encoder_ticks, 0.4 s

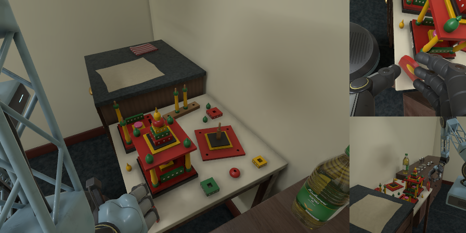R joints 37 47 -24 114 52 69 -100, 449 -311 888, 20 64 -74, 98 -6 21, 25, tips 0 -25 176, 30 23 178, 0 23 178, -30 23 178. Torso joints 533. Base. Camera 504 -579 1364, 24 74 -63, 93 -36 -7
2466,2580,1780,3344,2642,2830,915,25,0,-25,176,30,23,178,0,23,178,-30,23,178,533,0,0,2048

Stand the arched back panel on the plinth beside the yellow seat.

2388,2517,1757,3392,2605,2695,836,25,0,-25,176,30,23,178,0,23,178,-30,23,178,533,0,0,2048
